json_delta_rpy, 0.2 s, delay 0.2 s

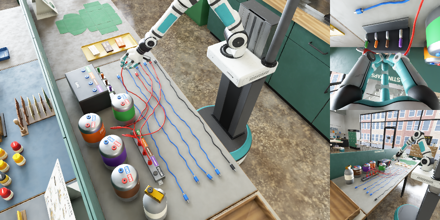R 657 -273 229, 62 -28 -73, 76 45 47, 9, tips 0 -11 147, 5 -2 143, 9 8 146, -8 12 147, -15 -5 147. Base. Camera 1008 910 1285, -30 -56 -78, -88 47 0

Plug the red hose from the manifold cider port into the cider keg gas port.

{"arm": {"position": {"x": 9.1, "y": 37.4, "z": 13.4}, "rotation": {"roll": 6.9, "pitch": -9.3, "yaw": -3.3}, "grip": 0.00, "thumb": {"thumb_x": 0.0, "thumb_y": 2.4, "thumb_z": -1.4}, "index": {"index_x": -3.4, "index_y": 1.5, "index_z": -2.5}, "middle": {"middle_x": -1.5, "middle_y": -2.5, "middle_z": -2.4}, "ring": {"ring_x": 3.3, "ring_y": -3.0, "ring_z": -2.4}, "little": {"little_x": 4.2, "little_y": 1.6, "little_z": -2.9}}}
